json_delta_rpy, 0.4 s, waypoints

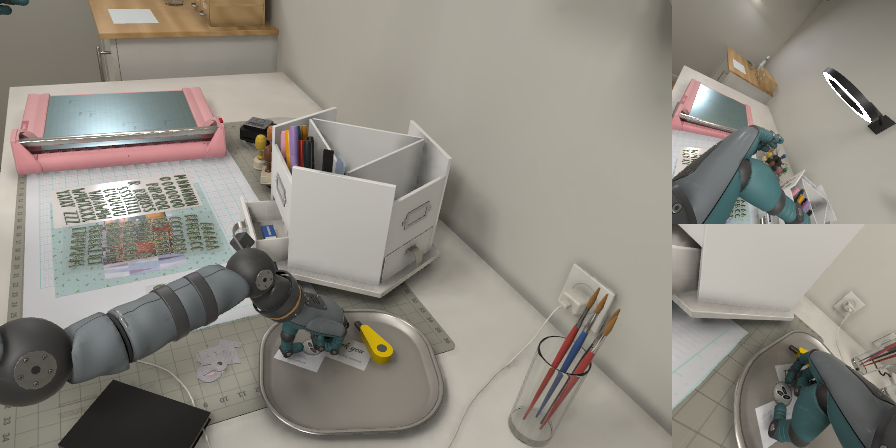R 488 -529 0, 0 0 -100, 71 -70 0, 17, tips 17 24 107, 17 68 108, 6 44 68, -10 40 60, -21 39 55. L 471 -95 472, 56 -82 -16, -81 -57 10, 96, tips 15 12 123, 21 -106 124, 4 -106 125, -13 -107 122, -28 -104 102. Camera -56 -708 619, 80 24 -55, 34 -94 9

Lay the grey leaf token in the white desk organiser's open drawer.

{"right": {"position": {"x": -0.9, "y": 0.8, "z": 16.4}, "grip": 0.14, "thumb": {"thumb_x": -0.1, "thumb_y": 2.3, "thumb_z": -1.0}, "index": {"index_x": 0.6, "index_y": -4.1, "index_z": -1.2}, "middle": {"middle_x": 0.0, "middle_y": 1.1, "middle_z": -2.8}, "ring": {"ring_x": -1.0, "ring_y": 1.8, "ring_z": -2.3}, "little": {"little_x": 0.1, "little_y": 1.0, "little_z": -1.6}}, "left": {"position": {"x": 0.2, "y": -0.2, "z": -0.1}, "rotation": {"roll": -0.1, "pitch": 0.0, "yaw": 0.0}}}
